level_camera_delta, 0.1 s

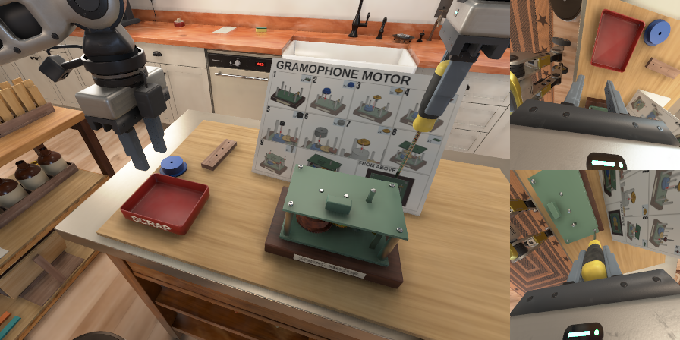R 262 150 326, 0 100 0, 42 0 91, 29. L -170 233 309, 1 100 0, 30 0 96, 38. Base. Head 18 41. Camera 456, 0 66 75, 100 0 0

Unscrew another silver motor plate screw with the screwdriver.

R500517499500507500490 L500500500 B500500500
